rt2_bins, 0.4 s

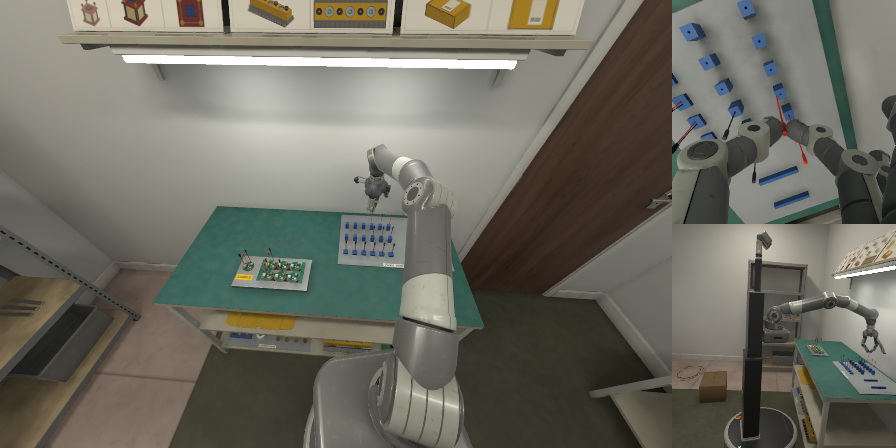R 813 -136 175, 9 -7 -99, 82 -56 11, 1, tips 0 -13 175, 30 99 174, 0 12 178, -30 101 174. Base. Head -7 46. Camera 21 146 896, 69 -9 -72, -12 -99 0

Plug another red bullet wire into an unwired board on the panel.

0 97 193 132 128 128 96 255 128 131 127 128 126 129 128 123 126 128 125 129 128 128 128 128 128
